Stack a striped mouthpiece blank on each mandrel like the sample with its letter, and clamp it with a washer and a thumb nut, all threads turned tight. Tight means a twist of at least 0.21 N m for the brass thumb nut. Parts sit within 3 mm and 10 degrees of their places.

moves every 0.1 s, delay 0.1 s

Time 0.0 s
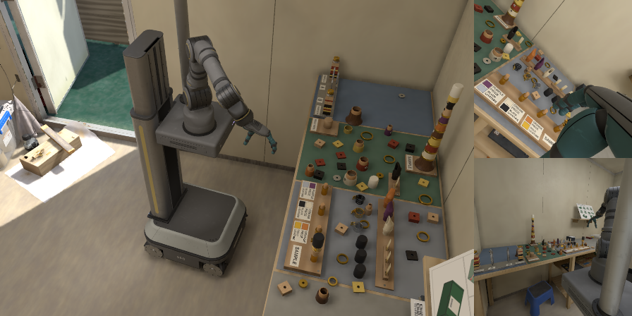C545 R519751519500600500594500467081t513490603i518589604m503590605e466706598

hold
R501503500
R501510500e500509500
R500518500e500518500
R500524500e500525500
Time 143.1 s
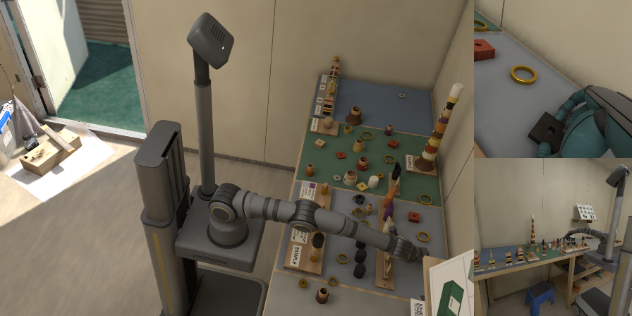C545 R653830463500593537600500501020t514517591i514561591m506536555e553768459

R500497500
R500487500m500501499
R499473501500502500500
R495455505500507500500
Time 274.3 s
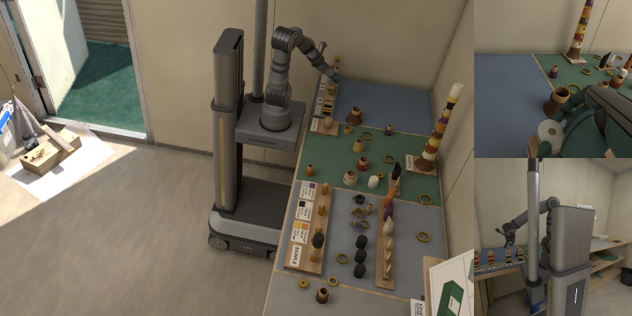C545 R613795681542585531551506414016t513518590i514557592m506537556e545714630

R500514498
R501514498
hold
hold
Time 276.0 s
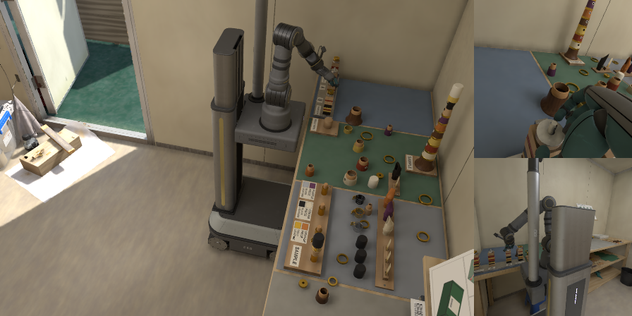C545 R613801681541588524551500414026t514512590i513564591m506537558e547714637

Ri500499500m500500503
Ri500497500
hold
Rt499501499
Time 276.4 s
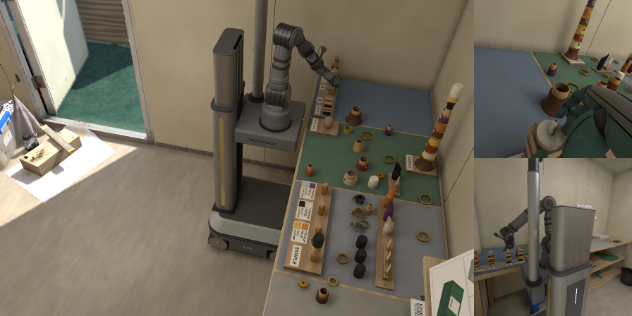C545 R613801681541588524551500414031t513508591i513567591m506537562e547714637

Rt500503500
R501495499t501504500
R501488499i500497500m500500499
R501483499t501504500i501495499m500500497
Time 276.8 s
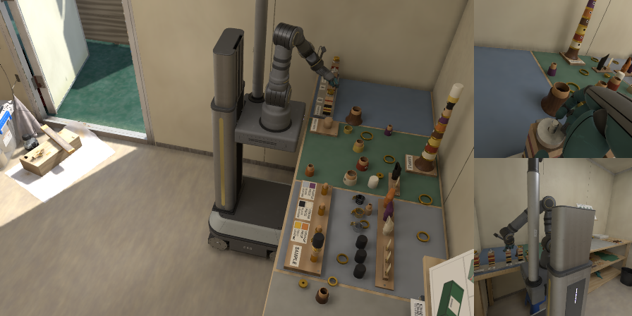C545 R613801681541588524551500414029t512510591i513567591m506537562e547714637

R500481499t501502499i500500499m499500500
R500485499i500502500
R500491499m500500502
hold
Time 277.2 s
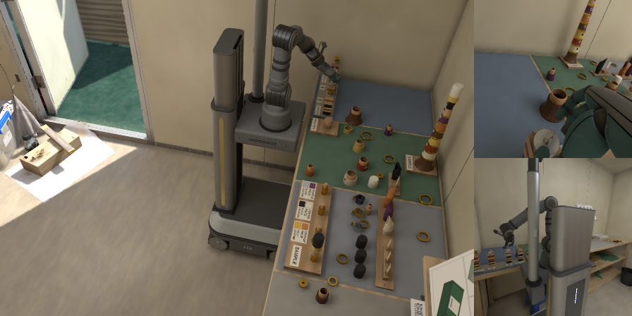C545 R613795681541588524551500414025t514513590i513565591m505537561e546714633

R501499499
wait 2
Rt500499501i500501502m500500501
Rt501496507i500507509m499501511
Rt501489512i503519512m499514531
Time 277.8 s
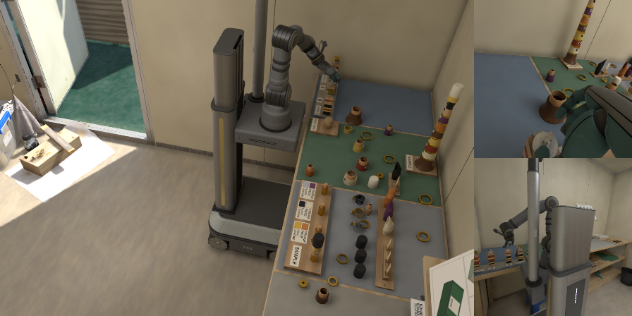C545 R613794681541588524551500414027t514513591i513567593m505537563e546714633

Rt500482512i504523508m499534539
Rt499481506i506517502m501546529
Ri505505501m501536513
Rt499494499i503499501
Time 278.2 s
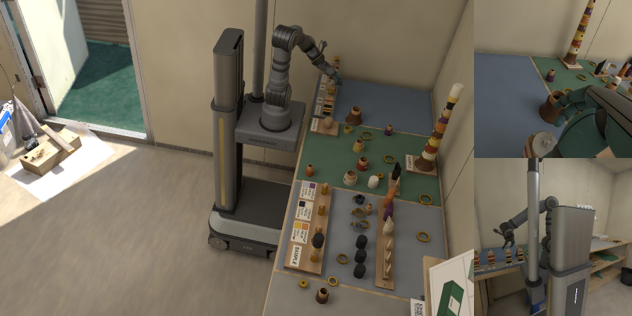C545 R613794681541588524551500414077t514493604i518591603m505573605e546714633

Rm500511500
Rt499499500m500507499
hold
R501498498t500508501i500494501m500498499
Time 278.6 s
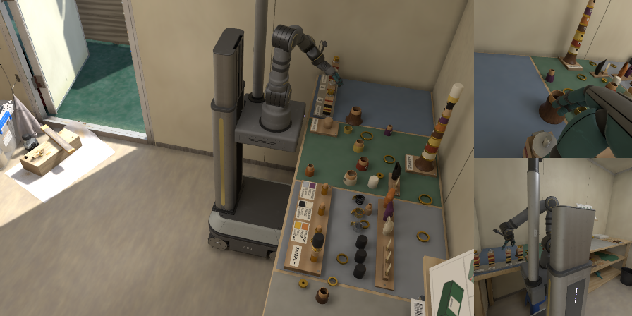C545 R613794681541588524551500414081t513489603i520589604m505589605e546714633

R502490493500500501500t500514501i500488501m500491500
R504482484499500502500t500513501i500485501m500487500
R509478466498502503500t500512500i500487500m500487500
R513481449497503505500t500513500i500487500m500488500e491505461
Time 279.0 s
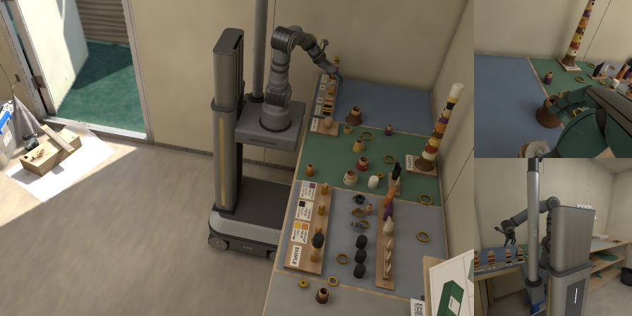C545 R614790678539589523551500414062t513502604i520575605m505579605e545714629

R517488435496504506500t500506500i500495500m500488500e489507459
R518496429496504507500t500506500i500495500m500495500e487509464
R520502426496505507500m500495500e485509473
R520505426496505507500t500503500m501500500e486507480
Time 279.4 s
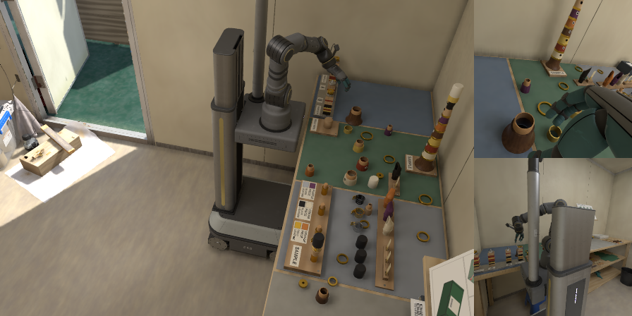C545 R620786654533593518547500412043t513512605i520566605m505567605e540717615

R520508426496505507500t500501500m500498500e490505488
R519510426496505507500t500502500i500499500m500499500e494502496
R519512426496505508500t500506499i500496499m500496499e499499503
R519514426496505508500t500502500i500499500m500499500e507496510
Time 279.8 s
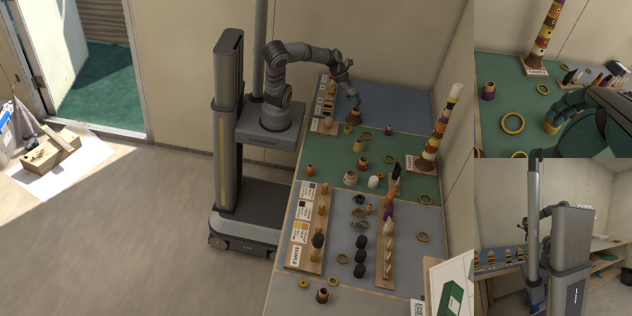C545 R626790627525596512541501409039t513514605i520565605m505565605e536719610

R520516426496505507500t500499500i500501500e516493518
R520517428496504507500e525490527
R517515439496504506500
R513512451497503505500
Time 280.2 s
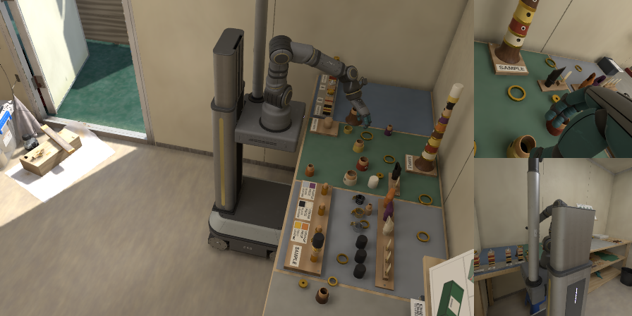C545 R632796601515599507536501407037t513515604i520564605m505564605e541717615

R511509459498503503500e540497562
R512508459497502503500e550505567
R515511452496503503500e561516553
R517518445497503505500e564522522
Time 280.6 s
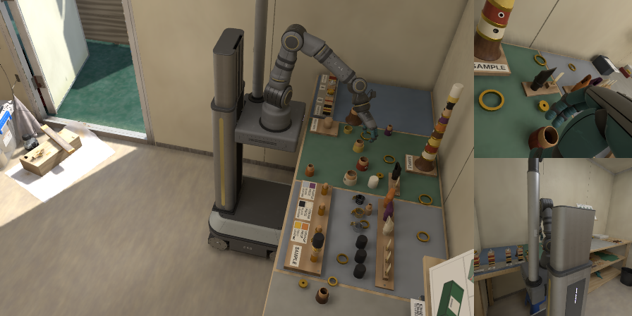C545 R636799585510599504533500406038t513514604i520565605m505564605e555715635

R517525439498503506500
R517529438498503506500
R513531449498503505500
R510529463499502504500
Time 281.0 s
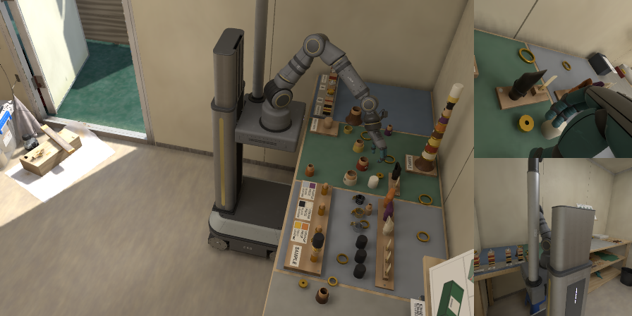C545 R642809563502600501529500404038t513514604i520565605m505564605e578724637

R506520480
hold
R501502499
hold
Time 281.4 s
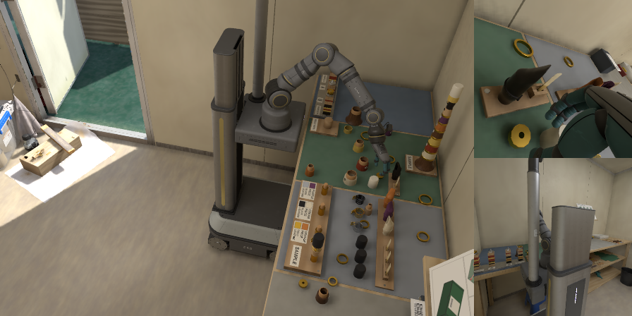C545 R643815556500600500527500404038t513514604i520565605m505564605e587731631

hold
R505511501
R509523502
R510528502
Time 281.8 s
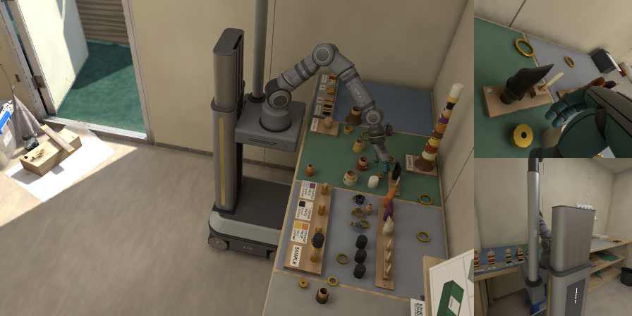C545 R644817556500600500528500404038t513514604i520565605m505564605e588731631

R508524502t500503500i500498500m500498500
R504515501t500505500i500496500m500495500
R501508500i500496500
Rt500504500i500496500m500495500
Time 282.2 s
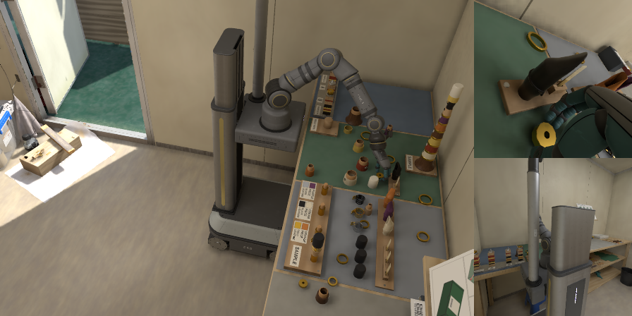C545 R647825557500600500528500404032t513517604i520562605m505561605e593736631

Rt500504500i500496500m500495500
Rt500504500i500496500m500495500
Rt500499500i500496500m500501500
Ri500496500m500501500
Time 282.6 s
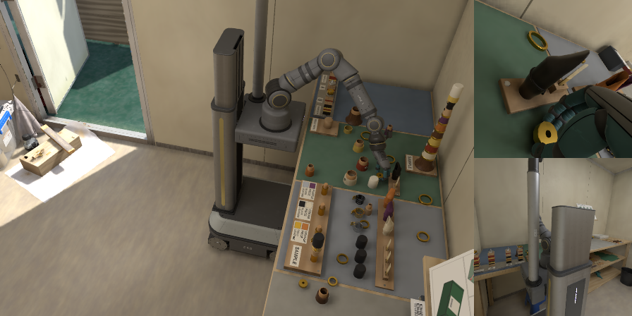C545 R647826557500600500528500404025t513520605i520557605m505557606e593737631

R500498500i500496500
R500487500t500506499i500499500m500497499
R500473501t501510498i499499499m500495498
R499456507500497500500t500508499m500496499
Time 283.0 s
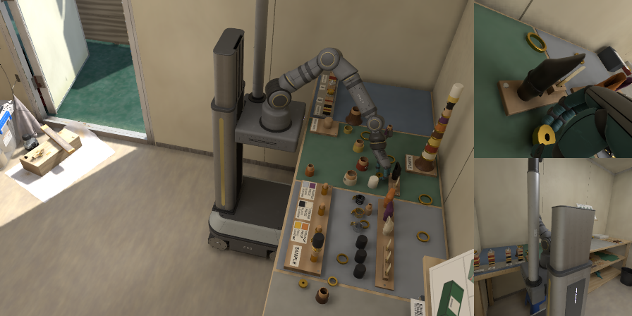C545 R647823557500600500527500404023t513521604i520555605m505557605e593736631

R497445516500494500500t500505499i500499500m500497500
R494442530500492500500t500504499i500499500m500498500
R491446542500491500500t500500501i501498501m500498501
R490454554500490500500t500500502i500497501m500497501
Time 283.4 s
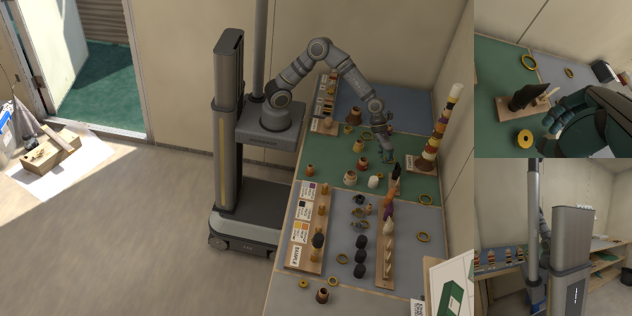C545 R646804564500600500535500406013t513528603i520554605m505553604e582727634

R489462561500490500500i500497501m500497501
R487470565500490501500t500503500i500495500m500495500
R486476567501491501500t500505500i500494500m500495500
R486481569501491501500t500505500i500493500m500495500
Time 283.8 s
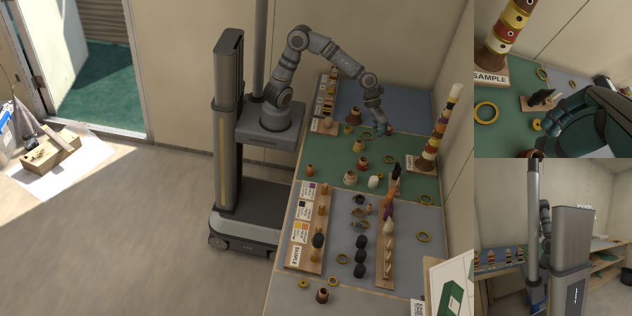C545 R641790587501600499546499411008t513529605i520549606m505549605e561717637

R487484570500492501500t500505500i500494500m500495500
R487486571500492500500t500505500i500495499m500495500
R487488572500492500500t500503499m500499499
R487490573500491500500t500508497i499495498m500496498
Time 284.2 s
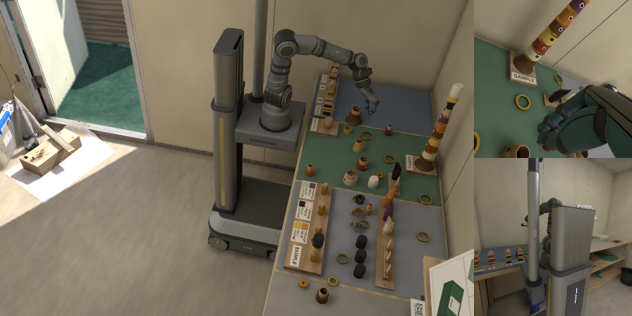C545 R637785612500600500555500417000t513534605i520543606m505543606e546715623

R487493573500491501500t501513495i498493497m499494497
R487495573500491501500t500505498i499497499m500498499
R486497573501491501500t500502499
R486498573501491500500m500499500
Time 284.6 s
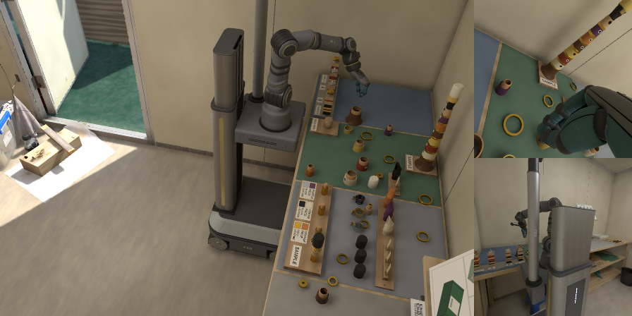C545 R632782639500600499564499424000t513536604i520542605m505542605e545715623

R486500572501491500500
R487501572501491500500
R487503572500491501500
R487504572500491501500
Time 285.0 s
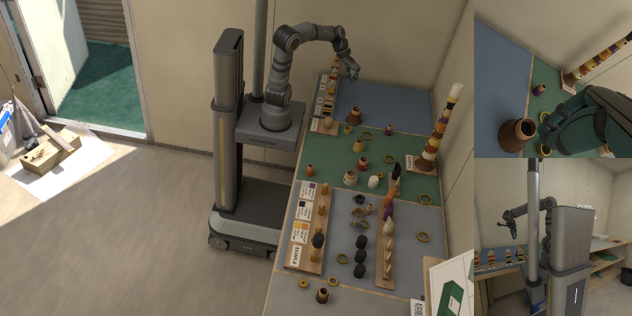C545 R627782666500600499573499431000t513535604i520542605m505542605e548714631

R487506571501490500500
R487508569501489500500
R488510564501489500500
R490512551501489500500e501508531
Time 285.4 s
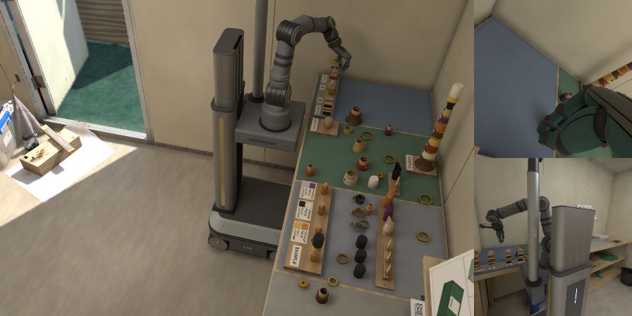C545 R622784693500600499581499441000t513535604i520542605m505542605e551716645

R493512536501489500500
R496508519
hold
hold
